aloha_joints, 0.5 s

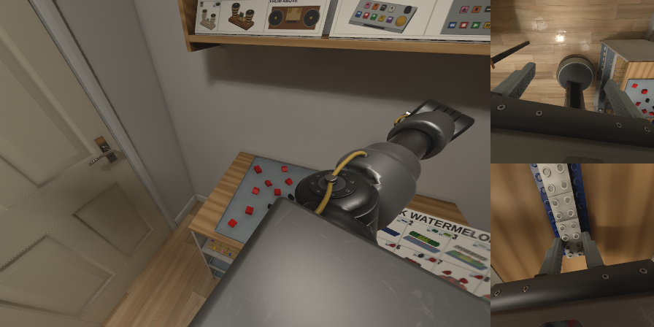R joints 68 112 -145 66 -16 31 45, -82 -809 46, 0 0 -100, 30 -95 0, 31. L joints 137 6 -134 67 -79 56 138, 585 185 483, 0 0 -100, 0 -100 0, 110. Torso joints 807. Base. Head -54 41. Camera 99 -69 691, 44 -61 -66, -81 -58 0
[2.389, 0.101, -2.338, 1.176, -1.372, 0.984, 2.414, 1.00, 1.182, 1.955, -2.538, 1.158, -0.281, 0.540, 0.794, 0.28, 0.807, 0.000, 0.000, 0.000, -0.950, 0.721]

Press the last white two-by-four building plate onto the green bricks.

[2.387, 0.096, -2.328, 1.180, -1.372, 0.978, 2.426, 1.00, 1.432, 1.979, -2.600, 1.058, -0.483, 0.521, 0.630, 0.00, 0.810, 0.000, 0.000, 0.000, -0.948, 0.721]
